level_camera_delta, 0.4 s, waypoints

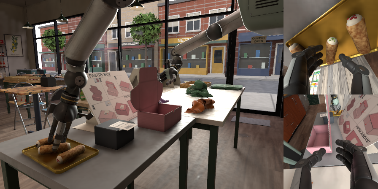R 137 125 1148, -46 50 -74, -85 1 53, 27, tips 0 -23 145, 23 22 146, 0 22 146, -23 22 146. L -302 274 622, -32 94 -11, 33 0 -94, 43, tips 0 31 145, 23 -29 147, 0 -30 147, -23 -29 147. Base. Camera 1115, 0 17 99, 100 1 0

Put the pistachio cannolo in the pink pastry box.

R500500499500500500501t500500500i500501500m500501500r500501500 L499511500500500500501t500500500i500500500m500500500r500500500 B500500500
